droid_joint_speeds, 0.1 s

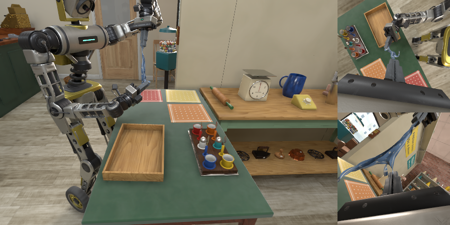R joints 6 0 -14 95 -70 60 -154, 424 44 238, 22 90 36, 34 -42 84, 2. L joints 118 47 -84 112 120 -86 -30, 368 105 417, 9 -33 -94, -98 15 -14, 2. Torso joints 427. Base. Camera 909 -700 543, -38 80 -46, 89 45 4

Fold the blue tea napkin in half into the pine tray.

[-0.03, 0.07, -0.01, 0.11, -0.10, -0.05, 0.06, 1.00, -0.02, 0.09, 0.01, 0.10, -0.01, 0.04, 0.03, 1.00, 0.000, 0.000, 0.000, 0.00]
